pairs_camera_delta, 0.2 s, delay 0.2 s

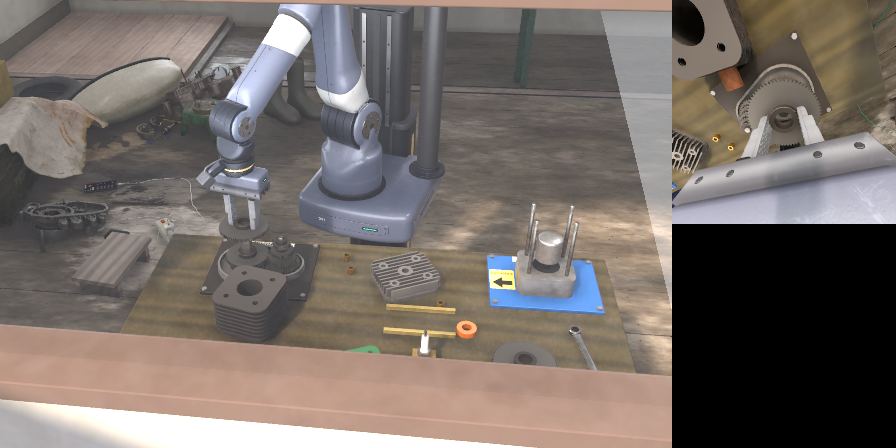R -189 -8 1499, 2 82 57, -93 -19 31, 39. Base. Camera 961, -2 -83 -56

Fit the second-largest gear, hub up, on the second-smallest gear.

position x=+0 y=+17 z=+11 grip=-38
